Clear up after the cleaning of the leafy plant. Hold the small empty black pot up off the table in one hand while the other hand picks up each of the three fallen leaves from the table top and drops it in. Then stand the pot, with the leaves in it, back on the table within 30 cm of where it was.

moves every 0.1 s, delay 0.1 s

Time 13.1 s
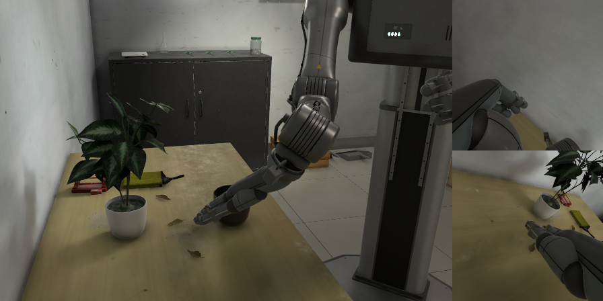C519 R513604419508599494420510559035t566624588i532671615m505683621r479672616l453643606e553551490 L574526394417543536543507590114t518513647i525376648m505376649r485375645l467377622e676568436

R500499502
hold
Rt504498501i500498502m500499500l500502497
Rt522478514i498488513m500492508r501498502
Rt525445535i496474523m500477518r502487512l502500500
Rt499412552i494464526m500459523r504470522l506493508
Rt448397547i495467520m500456518r504468521l510485513
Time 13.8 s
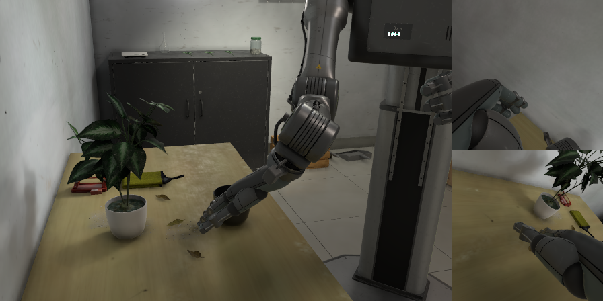C519 R513604419508599494420510559046t587601603i530658628m505672631r480668621l454642607e553551490 L574526394417543536543507590114t518513647i525376648m505376649r485375645l467377622e676568436

Rt431418524m500471509r504471514l509488510
Rt453454504i499491504m500484503r502482507
Rt482480496i500497501r501490503l503494504
Rt490493498
R500498504 L496504503500501500500
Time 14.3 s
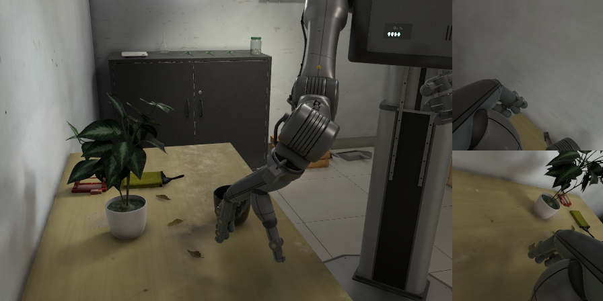C519 R513604419508599494420510559114t525489647i525624648m505625649r485626644l466623622e553551490 L574526394417543536543507590114t518513647i525376648m505376649r485375645l467377622e676568436

R499496510498498501500 L489513506500504499500
R499493518496496502500t499500500 L481525509500507499500
R497490526494494503500 L473534512499509498500
R497488533493492503500 L468541514499510498500
R496486539492491504500 L466544515499511498500
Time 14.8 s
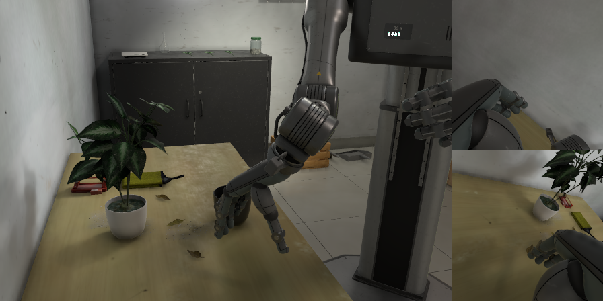C519 R512602424506599490417511555114t518487647i525624648m505625649r485626644l467621623e556561499 L568535397421544542550506587114t518513647i525376648m505376649r485375645l467377622e670571441

R496486543492490504500 L465547515499511497500
R495485548491489505500 L465547515499512497500
R495485552490487505500 L464548515499512497500
R494486558488486506500 L464548515499512497500
R493487563487485507500 L463550516499512497500
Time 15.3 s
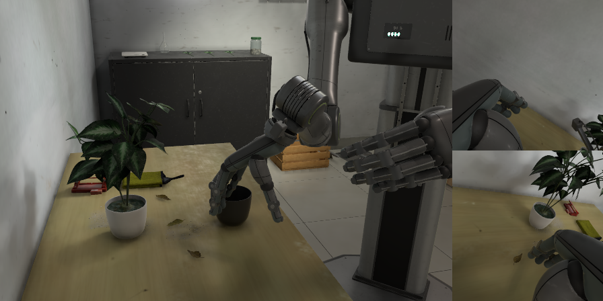C519 R510596442503597477409512540114t518487647i525624648m505625649r485626644l467621623e565578519 L554554403431547555564505577114t518513647i525376648m505376649r485375645l467377622e658573449

R492489568486484507500 L461552516499512497500
R492491571486483507500 L460553517499513497500
R492494571485483507500 L460553517499513497500
R493496568486483507500 L461552517498513497500
R493498563486484507500 L463549515498511497500
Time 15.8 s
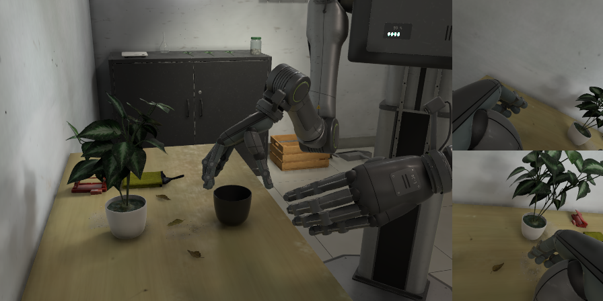C519 R507592468502591459402509515114t518487647i525624648m505625649r485626644l467621623e568592552 L538576410444549567578503563114t518513647i525376648m505376649r485375645l467377622e645568450

R494500556488486506500 L467545513498510497500
R495502550489488505500 L471540511499509497500
R497502542491490504500 L476533510499508498500
R498502534493491503500 L480527508499506498500
R499501522495494502500 L486520506499504499500
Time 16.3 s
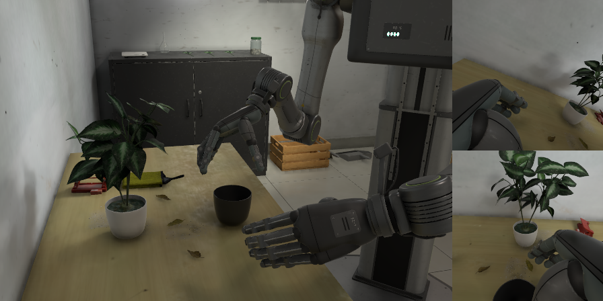C519 R504593488503584446400502497114t518487647i525624648m505625649r485626644l467621623e562593583 L526593415456552573586501551114t518513647i525376648m505376649r485375645l467377622e633558446

R500500512 L490514504499503499500
L495508502
hold
hold
hold
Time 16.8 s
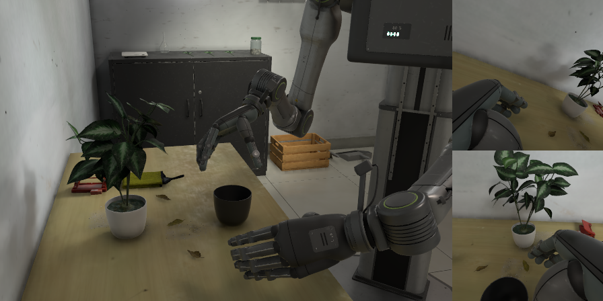C519 R504593493505582443400500492114t518487647i525624648m505625649r485626644l467621623e559591595 L521600416460553575588500547114t518513647i525376648m505376649r485375645l467377622e626548441

hold
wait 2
R502499500
hold
hold
R502499500
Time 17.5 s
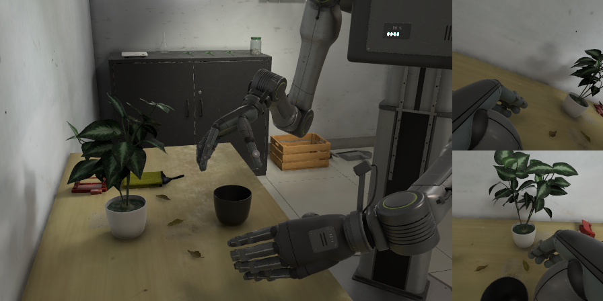C519 R504593493505582443400500492114t518487647i525624648m505625649r485626644l467621623e560592595 L521600416460553575588500547114t518513647i525376648m505376649r485375645l467377622e626548441

hold
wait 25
R501508495t500505501i500497501r500498500l500498501
R502519490t500506501i500494501m500496500r500495500l500497502
R503532483i500494501m500495500r500494500
R503539479m500495500
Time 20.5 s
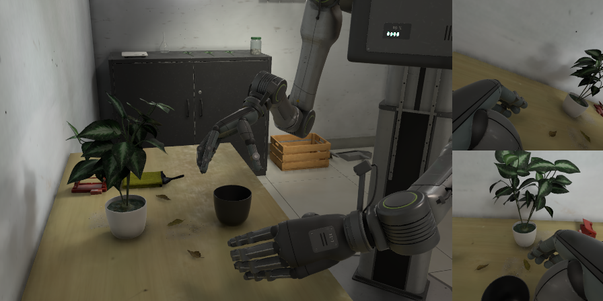C519 R504597491505582443400500492111t518492648i525619649m505622649r485622644l467618625e564592593 L521600416460553575588500547114t518513647i525376648m505376649r485375645l467377622e626548441

R503540478499500500500t500503501m499500500
R503536480t499500500m500498500
R503528485
R503520489t500499500
R502512493500500501500
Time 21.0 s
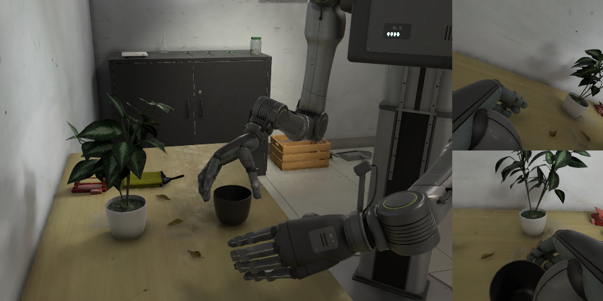C519 R505611483505582443400501492107t517494648i525618649m505619649r485619644l467618625e571594588 L521600416460553575588500547114t518513647i525376648m505376649r485375645l467377622e626548441

hold
hold
hold
hold
Rt500502500i500497500m500497500r500495500l500499500
Rt500504500i500495500m500495500r500494500l500498501
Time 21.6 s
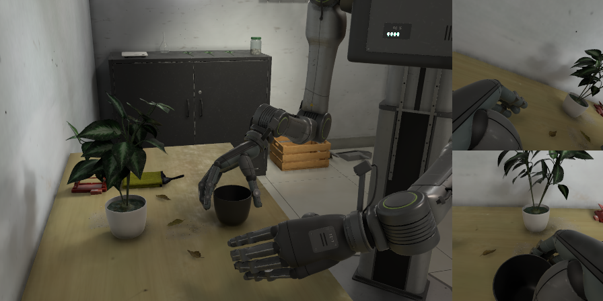C519 R505614482505582443400500492105t518494648i525617649m505617649r485618644l467618625e573594586 L521600416460553575588500547114t518513647i525376648m505376649r485375645l467377622e626548441

Rr500494500l500500501
Rt500503500i500496500m500495500r500494500l500501500
Rt500503500i500496500m500495500r500494500l500498501
Ri500496500m500495500r500494500l500496502
Rt500503500i500496500m500495500r500494500
